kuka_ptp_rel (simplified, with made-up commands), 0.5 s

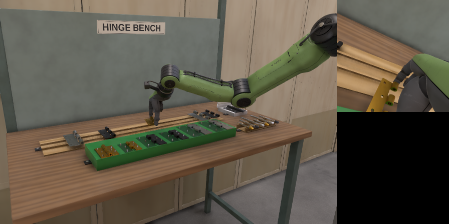R joints 27 41 79 -98 79, 510 -554 84, 9 -2 -100, -6 -100 1, 45, tips 15 7 124, 15 89 126, 6 45 62, -11 44 55. Torso joints 742. Base. Camera 825 431 431, -34 -89 -29, -94 35 2

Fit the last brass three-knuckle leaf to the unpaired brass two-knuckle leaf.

PTP_REL {A1 -0.21, A2 0.28, A3 0.27, A4 -0.04, A5 0.14}
GRIP(30.3)
SET_base({forward 18.3, left 2.0, turn_left 13.30})
